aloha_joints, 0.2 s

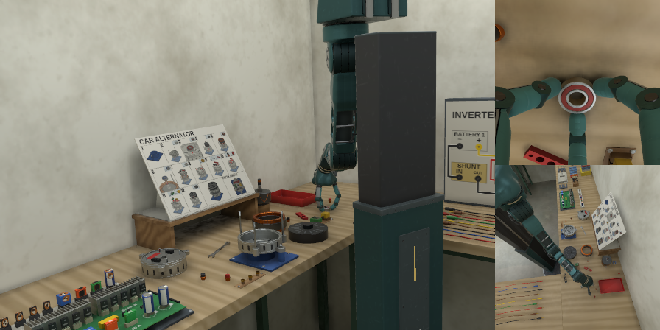R joints 32 17 74 19 -56 149, 485 -217 17, 0 0 -100, -99 12 0, 38, tips 0 -28 153, 23 14 153, -23 13 153. Torso joints 810. Base. Camera -1051 967 552, 86 -47 -18, -49 -87 -6
[0.555, 0.293, 1.299, 0.333, -0.972, 2.601, 0.26, 0.000, -0.028, 0.153, 0.023, 0.014, 0.153, -0.023, 0.013, 0.153, 0.810, 0.000, 0.000, 0.000]

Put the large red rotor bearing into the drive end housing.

[0.555, 0.293, 1.300, 0.333, -0.972, 2.601, 0.13, 0.000, -0.010, 0.146, 0.004, 0.003, 0.143, -0.002, 0.001, 0.142, 0.810, 0.000, 0.000, 0.001]
